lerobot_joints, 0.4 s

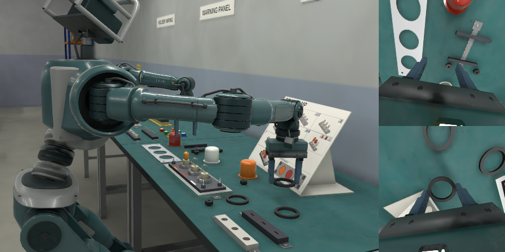R joints 90 43 -95 75 -89 85 -37, 554 -282 58, 0 1 -100, -94 35 0, 65. L joints 99 58 -102 101 -87 85 -47, 464 292 86, 1 0 -100, 100 0 1, 70. Torso joints 302. Base. Camera -113 -1164 419, 37 91 -19, 93 -37 2
{"right_j1.pos": 89.5, "right_j2.pos": 43.1, "right_j3.pos": -94.9, "right_j4.pos": 75.5, "right_j5.pos": -88.9, "right_j6.pos": 84.5, "right_j7.pos": -37.4, "right_grip.pos": 59, "left_j1.pos": 98.5, "left_j2.pos": 57.9, "left_j3.pos": -101.6, "left_j4.pos": 101.3, "left_j5.pos": -86.5, "left_j6.pos": 84.6, "left_j7.pos": -47.0, "left_grip.pos": 64, "t1.pos": 301.6, "forward.pos": 0.0, "left.pos": 0.0, "turn_left.pos": 0.0}

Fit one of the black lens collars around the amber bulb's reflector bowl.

{"right_j1.pos": 94.3, "right_j2.pos": 41.3, "right_j3.pos": -92.3, "right_j4.pos": 89.9, "right_j5.pos": -86.6, "right_j6.pos": 90.3, "right_j7.pos": -21.1, "right_grip.pos": 57, "left_j1.pos": 98.5, "left_j2.pos": 57.9, "left_j3.pos": -101.6, "left_j4.pos": 101.3, "left_j5.pos": -86.5, "left_j6.pos": 84.6, "left_j7.pos": -47.0, "left_grip.pos": 64, "t1.pos": 301.5, "forward.pos": -0.1, "left.pos": 0.0, "turn_left.pos": 0.0}
